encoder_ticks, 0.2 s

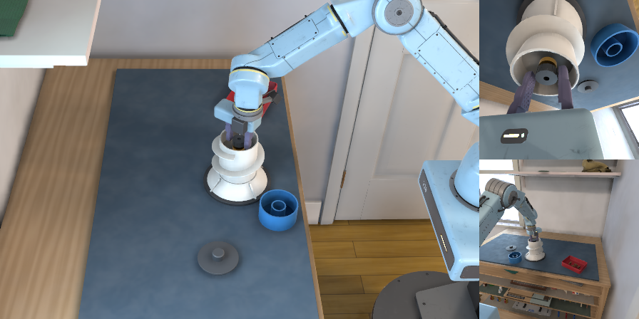R joints 20 44 24 85 -38 65 -65, 640 -62 153, 0 0 -100, -83 56 0, 39. Torso joints 529. Base. Camera 732 1052 1158, -5 -72 -69, -100 4 4
2279,2548,2318,3010,1620,2790,1310,39,529,0,0,2048

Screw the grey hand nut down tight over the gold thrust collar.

2327,2557,2381,3018,1564,2799,1030,39,529,0,0,2048
